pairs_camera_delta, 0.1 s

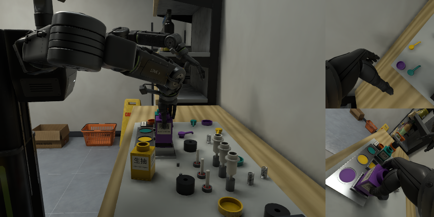R 3 48 791, 1 97 24, -5 -24 97, 52, tips 13 7 105, 18 71 105, 3 71 105, -11 71 102, -23 67 92. L 144 -147 1127, 0 97 24, -98 -4 18, 81, tips 13 10 103, 18 -89 104, 3 -90 105, -11 -90 102, -24 -88 86. Base. Camera 1217, 0 -97 -24

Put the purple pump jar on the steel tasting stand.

R: position x=+0 y=+0 z=+0 rotation rx=-0.1 ry=-0.1 rz=+0.0 grip=-14 thumb thumb_x=+0 thumb_y=+13 thumb_z=-1 index index_x=+0 index_y=-7 index_z=+0 middle middle_x=+0 middle_y=-4 middle_z=+0 ring ring_x=+0 ring_y=-2 ring_z=+0 little little_x=+0 little_y=+1 little_z=+0 | L: position x=+0 y=+0 z=+0 | base forward=+0 left=+0 turn_left=+0.0
